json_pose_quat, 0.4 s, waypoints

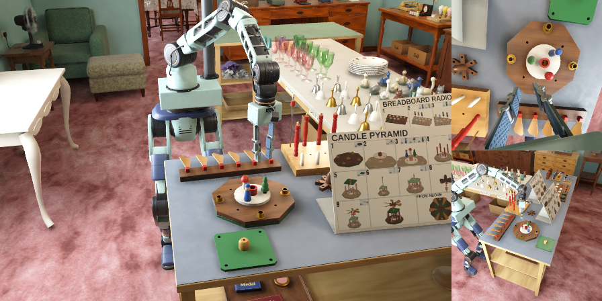R 603 221 147, 0 -1 -100, 37 -93 1, 34. Base. Camera 1815 -101 794, -88 14 -45, 17 99 -2
{"arm": {"position": [0.603, 0.221, 0.147], "rotation": [0.006, 0.982, 0.189, -0.002], "gripper": 0.034}, "base": [0.000, 0.000, 0.000]}

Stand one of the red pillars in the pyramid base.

{"arm": {"position": [0.545, 0.355, 0.175], "rotation": [0.006, 0.964, 0.267, -0.003]}}
